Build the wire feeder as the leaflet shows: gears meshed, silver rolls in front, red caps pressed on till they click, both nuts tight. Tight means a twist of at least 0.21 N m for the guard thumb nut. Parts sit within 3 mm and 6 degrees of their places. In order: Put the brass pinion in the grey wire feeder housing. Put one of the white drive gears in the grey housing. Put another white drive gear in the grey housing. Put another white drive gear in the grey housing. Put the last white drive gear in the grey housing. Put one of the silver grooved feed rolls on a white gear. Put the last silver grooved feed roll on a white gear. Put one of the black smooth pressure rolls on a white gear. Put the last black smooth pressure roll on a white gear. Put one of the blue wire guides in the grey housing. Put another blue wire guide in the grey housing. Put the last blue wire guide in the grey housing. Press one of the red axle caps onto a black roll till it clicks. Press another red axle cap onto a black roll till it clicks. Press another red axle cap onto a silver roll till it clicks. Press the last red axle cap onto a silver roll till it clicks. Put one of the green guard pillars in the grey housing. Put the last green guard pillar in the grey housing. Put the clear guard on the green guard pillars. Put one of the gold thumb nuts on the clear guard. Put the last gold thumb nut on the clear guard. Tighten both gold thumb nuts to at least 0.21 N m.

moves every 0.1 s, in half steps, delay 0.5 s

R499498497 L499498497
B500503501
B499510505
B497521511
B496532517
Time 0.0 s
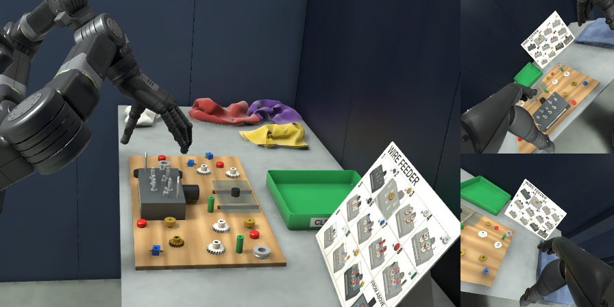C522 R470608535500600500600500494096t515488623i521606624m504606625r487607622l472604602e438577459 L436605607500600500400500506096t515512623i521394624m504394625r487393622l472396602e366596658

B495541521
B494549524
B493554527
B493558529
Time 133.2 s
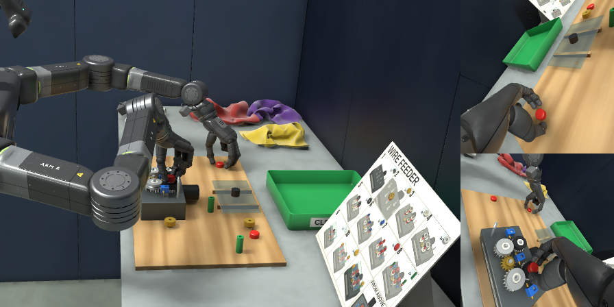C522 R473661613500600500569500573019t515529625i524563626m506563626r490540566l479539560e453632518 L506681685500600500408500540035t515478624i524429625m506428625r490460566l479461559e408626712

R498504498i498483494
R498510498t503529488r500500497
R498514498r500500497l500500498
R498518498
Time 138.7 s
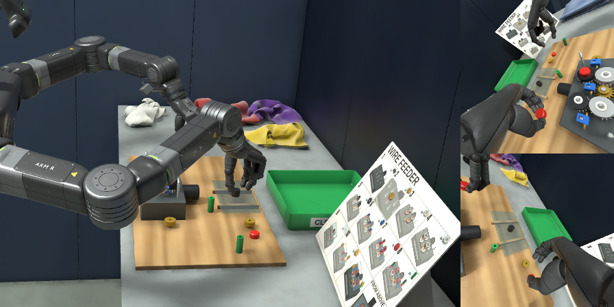C522 R520657586499600500568501573035t515522624i524572625m506572625r490540566l478539559e452631515 L480656645501600500414501550016t515469624i525438626m506439625r490457556l478458551e404611714

R498516502500500498500 L493512494e505506497
hold
hold
hold
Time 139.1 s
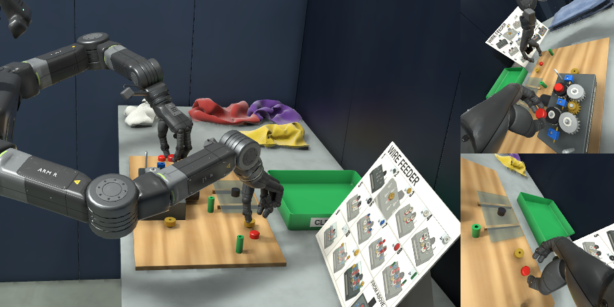C522 R527672581499600500568501573035t515522624i524572625m506572625r490540566l478539559e451637516 L471657632501600500416500554016t515469624i525438626m506439625r490457556l478458551e407609711

hold
hold
R498496502 L500498502
Li497512496
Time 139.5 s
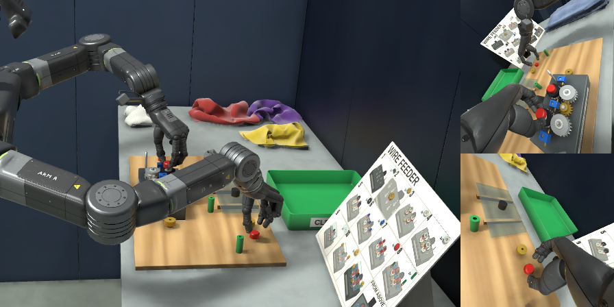C522 R527675581500600500568500573035t515522624i524572625m506572625r490540566l478539559e451638516 L470659631500600500416500555016t515469624i525438626m506439625r490457556l478458551e408609711

L500498502
hold
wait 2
R498500500
R498504500 L498498502
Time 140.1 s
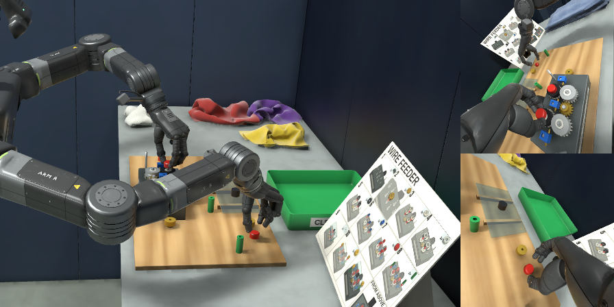C522 R527675582500600500568500573035t515522624i524572625m506572625r490540566l478539559e451638516 L470659631500600500416500555016t515469624i525438626m506439625r490457556l478458551e408609711

R498510500 L498500502
R498510500 L496504501
R498510500 L496506501
R498510500 L498508500
R498510500 L498508500
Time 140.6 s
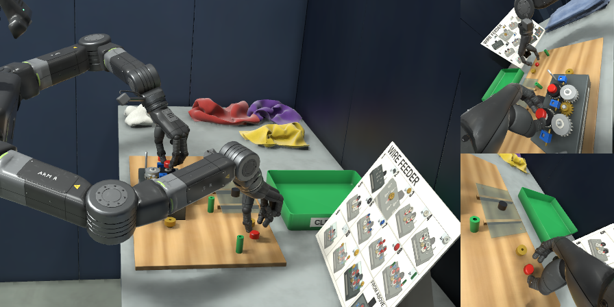C522 R527675582500600500568500573035t515522624i524572625m506572625r490540566l478539559e451638516 L470659631500600500416500555016t515469624i524438626m506439625r490457556l478458551e408609711

R498510500 L498506500t502482494
R498510500
R498508500
R498504500
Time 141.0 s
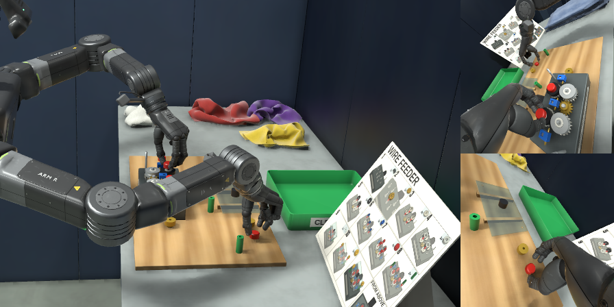C522 R527678582500600500568500573035t515522624i524572625m506572625r490540566l478539559e451640516 L470660631500600500416500555016t515469624i524438626m506439625r490457556l478458551e407610711

hold
hold
Lt501488497i498508498m500504499
Lt500497500i500502500m500501500
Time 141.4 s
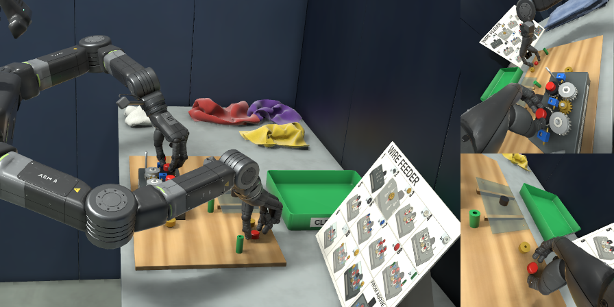C522 R527680582500600500568500573035t515522624i524572625m506572625r490540566l478539559e451641516 L470662631500600500416500555016t515469624i524438626m506439625r490457556l478458551e408611712

Lt500501500i500499500m500499500
Lt500501500i500499500m500499500
Lt500502499i500498499m500498499
Rt501500500 Lt500502500i500498500m500497500
Rm501500500 Lt500502500i500497500m500497500
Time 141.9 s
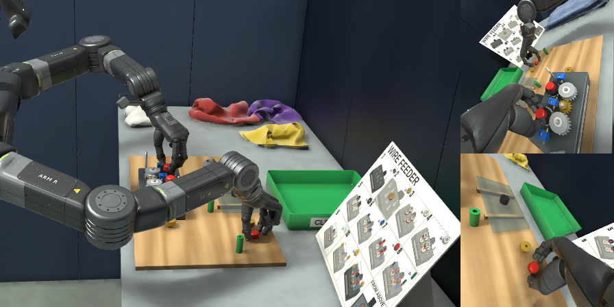C522 R527681582500600500568500573035t515522624i524572625m506572625r490540566l478539559e451641516 L470662631500600500416500555016t515470624i524438626m506438625r490457556l478458551e408611712

Li500497500r500501501l500501501
Lt501500500r500501502
L498494500i499500500r500502506l501502505
L498492500t500495500i499506500m500504500r500502509l501502508
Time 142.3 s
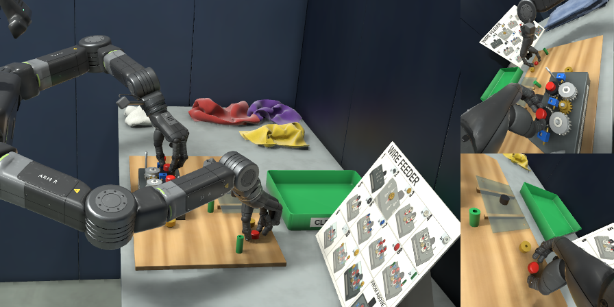C522 R527681582500600500568500573035t515522624i524572625m506572625r490540566l478539559e451641516 L470662631500600500416500555022t515472624i524435626m506436625r490457556l478458551e408611712

Lt500494500i499507500m500505500r500501508
Rm499501500 Li500507499m500505500
Rt500499501 Lt500497499i500503499m500501499
Lt501485495i499509497m499506497r500500499l500500499
Lt503473489i498514495m499511494r500500497l501500497
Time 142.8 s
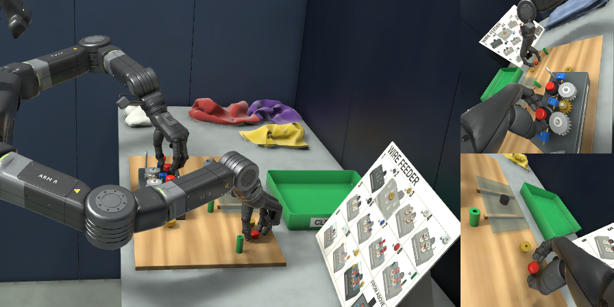C522 R527681582500600500568500573035t515522624i524572625m507572625r490540566l478539559e451641516 L470661631500600500416500555025t515473625i524433626m506434625r490459560l478460554e408611712

Rm500499500 Lt504467486i497517493m499515493
Rt500499500 L498502500t504469487r500500497l501499497
L500508500i496517493r500500497
L500514500l500500498
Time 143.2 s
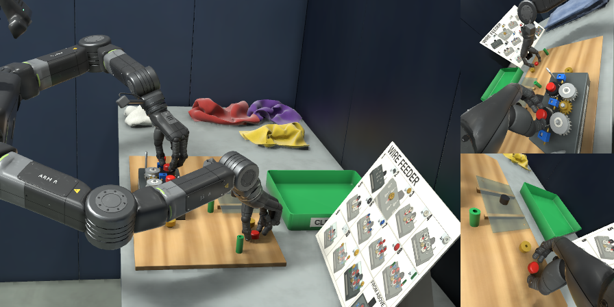C522 R527681582500600500568500573035t515522625i524572625m506572625r490540566l478539559e451641516 L470661631500600500416500555018t515471625i524438626m506437625r490460566l479461559e408610711

L500516500i497516494m500513494r500500497l500500498
L500522500
Rt500499499 L500524500r500499497l500499498
L500500500500500500500
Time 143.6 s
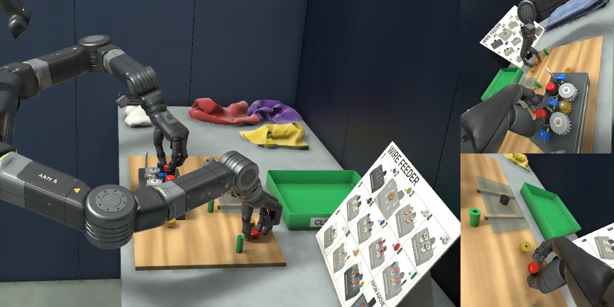C522 R527680582500600500568500573035t515522625i524572625m506572625r490540566l478539559e451641516 L470661631500600500416500555014t514468624i524439625m506439624r490460562l479460556e408611712

hold
L500500500500500500500r500499498l500499498
Rm500501500 Lt504472488i496515494
Rt500501500
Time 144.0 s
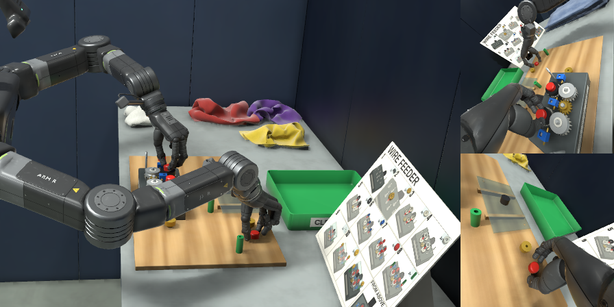C522 R527680582500600500568500573035t515522625i524572625m506572625r490540566l478539559e451641516 L470661631501600500416501555014t514468624i525440625m506439624r490460559l479460554e408611711

hold
Rt500499500 L498498500500500500500
Rt500504500i500498500m500498500 Lt504473489m500512494r500499500
Rt500509499i499496499m500496499r500500497l501501498
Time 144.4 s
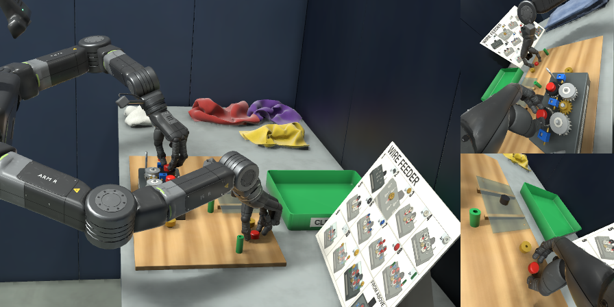C522 R527681582500600500568500573036t515521624i524572625m506571625r490540566l478539559e451641516 L470661631500600500416500555013t514468624i524439625m506439624r490458556l478459551e408611711

Rt501512498i499494499m500494499
Rt501511498r500500497l501501497
Rt501511497i500494499m500494498r500500497l501500498 Lt502485495i499509497m500507497
Rt500509498i500493499m500494499l500500498 Lt500499500i500501500m500501500
Rt500508498i499492499m500494499r500500497l500500498 Lt500501500i500499500m500499500
Rt501506499i499493499m500496500l500500498 Lt500501500i499498500m500499500
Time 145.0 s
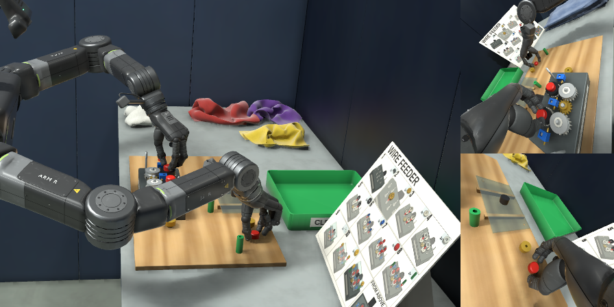C522 R527681582500600500568500573028t515526624i523569625m506569624r490540564l479539558e451641516 L470661631500600501416500555013t514467624i524439625m506439624r490458556l478459551e408611711

Rt501506499i499494499r500501497l500501498 Lt500501499i499498499m500498499
Rl500501498 Lt500502500i500498500m500498500
Rt501508498r500501498l500501498 Lt500508500i500493500m500492500r500502502l500501501
Rt501509498i499494499m500497499r500501498l500501498 Lt501508500m500494500r500501504l501502505
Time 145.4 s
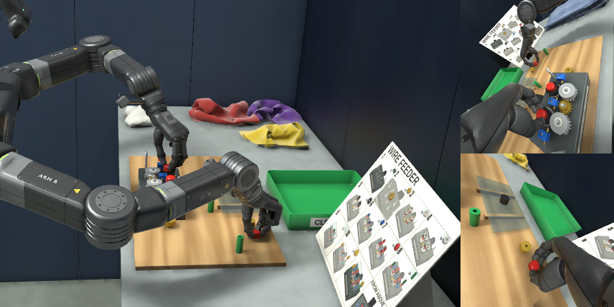C522 R527681582500600500568500573017t515533622i524566625m506564624r490540561l479540555e451641516 L470661631500600500416500555016t514469624i524438626m506438625r490458556l478459551e408611711

Lt501505500m500496500l500501504
Li500499500r500501506l500501503
Rr500501499 Lt500499501l500500502
Lr500501505
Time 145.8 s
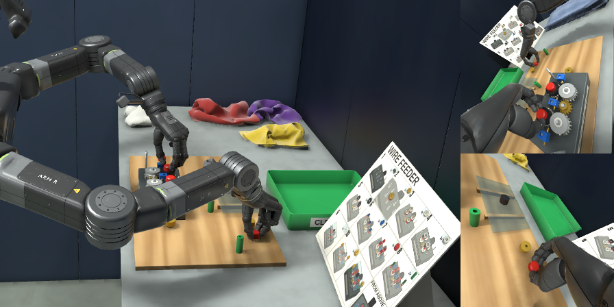C522 R527681582500600500568500573017t515532623i523565625m506563624r490541558l478541553e451641516 L470661631500600500416500555021t514471624i524435625m506435625r490458556l478459551e408611711

Lr500500502l501500502
Lr500500502
R498490500 L498490502l500500502
R496472501500496500500 L497474505
